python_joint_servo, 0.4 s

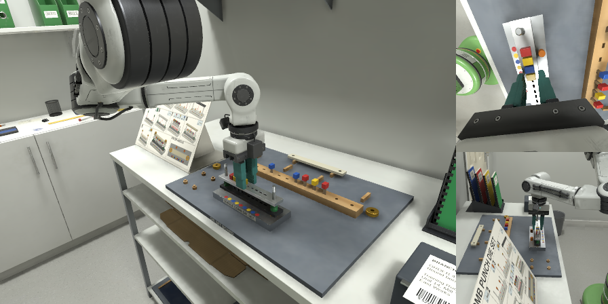R joints -91 73 104 127 -68 -89 52, 598 125 89, 0 0 -100, 100 -1 0, 26. Torso joints 485. Base. Camera 169 -333 443, 58 71 -40, 75 -66 -7
arm.servo_j([-1.590, 1.280, 1.818, 2.225, -1.192, -1.560, 0.905])
arm.gripper.move(0.026)
torso.move(0.485)
base.move(0.000, 0.000, 0.000)

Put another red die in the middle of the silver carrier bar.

arm.servo_j([-1.514, 1.308, 1.725, 2.216, -1.271, -1.610, 0.863])
arm.gripper.move(0.034)
